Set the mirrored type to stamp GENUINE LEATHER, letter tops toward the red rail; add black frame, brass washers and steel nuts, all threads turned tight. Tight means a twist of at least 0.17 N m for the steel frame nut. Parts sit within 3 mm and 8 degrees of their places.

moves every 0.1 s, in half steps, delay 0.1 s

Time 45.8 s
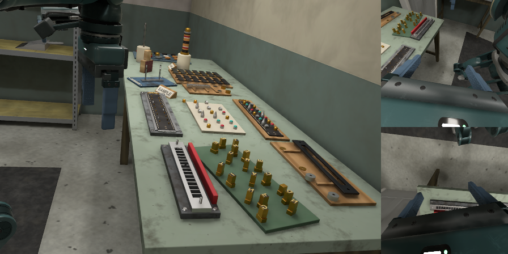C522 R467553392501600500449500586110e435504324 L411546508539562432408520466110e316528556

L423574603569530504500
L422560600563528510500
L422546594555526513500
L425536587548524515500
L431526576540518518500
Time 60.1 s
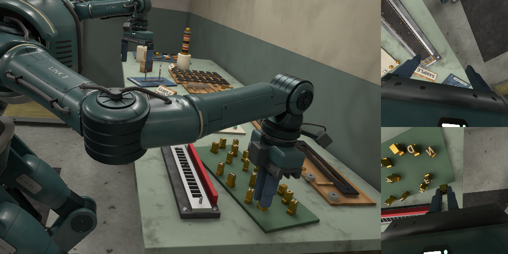C522 R547581389500600500524500403013e482540353 L458567570500600500416500555110e388530590

R441484520500592500500
R436494522500604500500
R430498524502610501500
R430500524501612503500
R433500523501608503500
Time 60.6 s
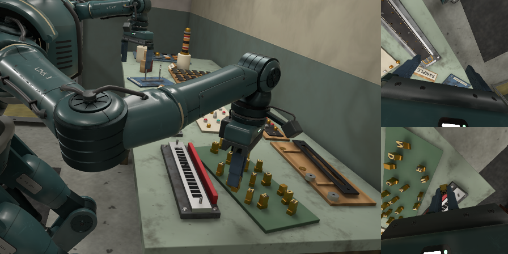C522 R531578394501600500439501421013e475541345 L458567570500600500416500555110e388530590

R438502521499596502500
R453502516500574500500
R470504510500550500500
R488506504502524501500
R497504503502508501500
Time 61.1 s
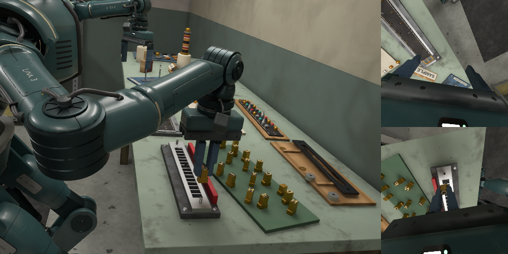C522 R518579398500600500403500477013e471542342 L458567570500600500416500555110e388530590

R500502500
hold
hold
R500500500
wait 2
R500504500
R499510497501500503500
R499520497
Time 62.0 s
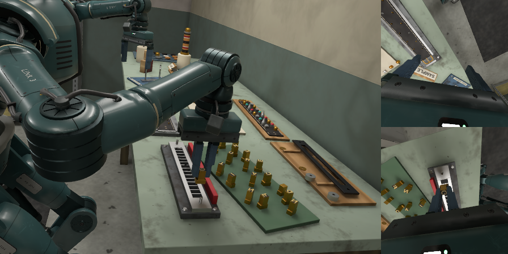C522 R518580398500600501402500478013e470542342 L458567570500600500416500555110e388530590

R499526497
R500526500
R500522500
R500516500
R500512500
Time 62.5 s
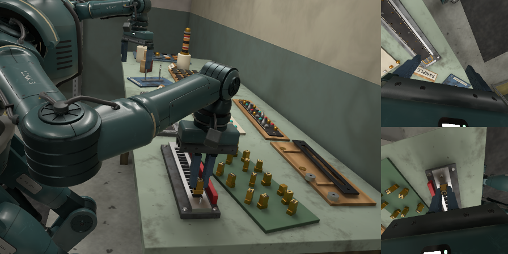C522 R518586398499600501402499479013e470544341 L458567570500600500416500555110e388530590

R500510500
R500508500
hold
hold
R500500500
